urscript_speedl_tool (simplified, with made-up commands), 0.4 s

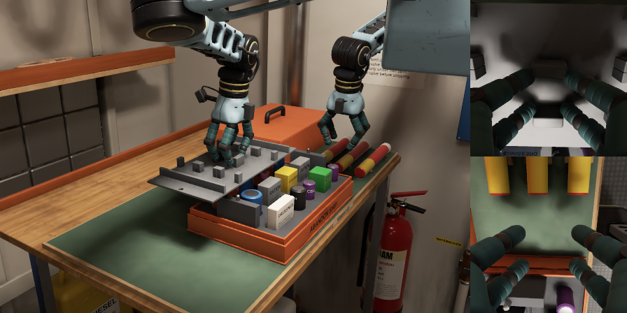R 265 355 1048, 2 99 15, 83 7 -55, 40, tips 19 -28 131, 19 28 131, -19 28 131, -19 -28 131. L -16 330 880, -9 99 6, 55 0 83, 24, tips 18 20 130, 19 -20 130, -19 -20 131, -19 20 130. Base. Camera 1382, 0 36 93, 100 1 0

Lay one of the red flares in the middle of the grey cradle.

right: speedl(in_tool([0.215, -0.016, 0.081, -0.06, -0.12, -0.01]), a=5)
right: rq_move(163)
right: set_thumb([0.000, 0.000, 0.000])
right: set_index([0.000, 0.000, 0.000])
right: set_middle([0.000, 0.000, 0.000])
right: set_ring([0.000, 0.000, 0.000])
left: speedl(in_tool([-0.144, 0.107, -0.013, 0.00, 0.00, 0.00]), a=5)
left: rq_move(235)
left: set_thumb([0.000, 0.000, 0.000])
left: set_index([0.000, 0.000, 0.000])
left: set_middle([0.000, 0.000, 0.000])
left: set_ring([0.000, 0.000, 0.000])
set_base([0.000, 0.000, 0.000])
